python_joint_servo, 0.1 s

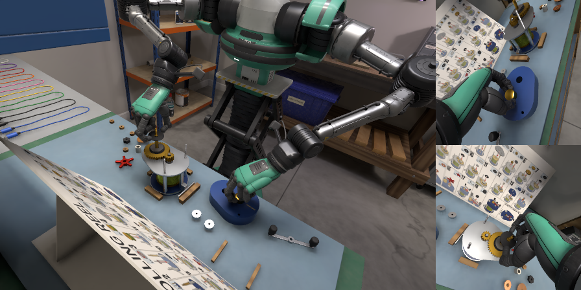R joints 93 32 -102 105 48 -65 87, 521 -19 158, 0 12 -99, 100 -1 0, 21, tips 16 21 106, 17 71 108, 6 43 69, -10 41 62, -21 39 56. L joints 71 72 -92 107 80 -31 -8, 468 239 66, 2 -2 -100, -74 68 -2, 20, tips 15 -30 124, 23 -65 125, 7 -65 125, -10 -43 56, -22 -42 51. Torso joints 291. Base. Camera 857 358 525, -70 -38 -60, -56 82 12
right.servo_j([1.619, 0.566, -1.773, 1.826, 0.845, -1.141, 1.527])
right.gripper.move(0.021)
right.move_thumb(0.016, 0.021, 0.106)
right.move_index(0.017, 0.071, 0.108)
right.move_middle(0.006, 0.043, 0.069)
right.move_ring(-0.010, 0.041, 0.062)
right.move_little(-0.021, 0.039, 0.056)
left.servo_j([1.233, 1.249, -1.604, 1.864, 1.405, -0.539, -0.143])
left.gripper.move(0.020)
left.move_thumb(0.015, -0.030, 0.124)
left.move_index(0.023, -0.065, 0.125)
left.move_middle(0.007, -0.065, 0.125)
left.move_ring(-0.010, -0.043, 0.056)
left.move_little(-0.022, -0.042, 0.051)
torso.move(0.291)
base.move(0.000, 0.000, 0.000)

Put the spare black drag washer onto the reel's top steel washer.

right.servo_j([1.616, 0.567, -1.774, 1.828, 0.840, -1.140, 1.530])
right.gripper.move(0.019)
right.move_thumb(0.015, 0.022, 0.106)
right.move_index(0.018, 0.068, 0.108)
right.move_middle(0.006, 0.043, 0.070)
left.gripper.move(0.005)
left.move_thumb(0.017, -0.049, 0.118)
left.move_index(0.022, -0.055, 0.122)
left.move_middle(0.007, -0.057, 0.121)
left.move_little(-0.021, -0.041, 0.051)
